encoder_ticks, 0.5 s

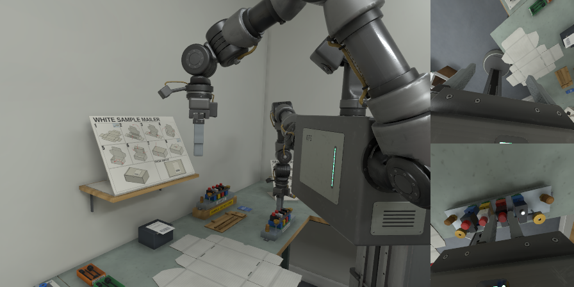R joints 18 111 -115 112 7 -2 -59, -3 -639 105, 1 0 -100, -64 -76 0, 25. L joints 154 -6 -135 96 -27 58 -160, 457 10 518, 0 0 -100, 0 -100 0, 110. Torso joints 836. Camera 467 640 605, -8 -99 -12, -100 8 3
2247,3313,734,3326,2124,2025,1376,25,3804,1979,515,3142,1737,2712,230,110,836

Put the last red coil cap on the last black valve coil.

2241,3367,823,3358,2066,2062,1478,36,3803,1977,515,3139,1737,2713,230,110,836
